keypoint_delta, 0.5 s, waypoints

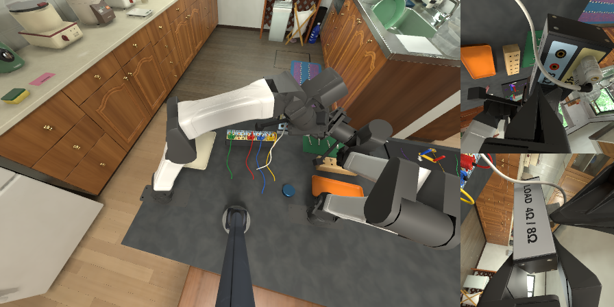R 260 412 382, -75 -7 66, -27 -87 -40, 40. L 231 399 346, 62 73 30, 14 -47 87, 0. Camera 631, 0 85 53, 100 0 0

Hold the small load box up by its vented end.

R499498496488493488495511495 L489470495502473551492523465
